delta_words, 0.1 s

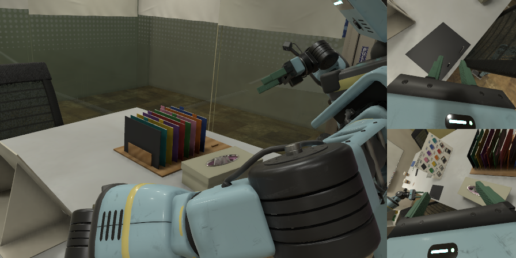R 236 218 1043, -86 50 -14, 11 43 90, 110. L -98 461 540, 10 70 71, 99 0 -14, 39. Base. Camera 576, 2 34 94, 100 -7 0

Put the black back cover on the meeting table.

R right 0 L right 1 down 34 away 9 tipaway 0 close 5 B500500500
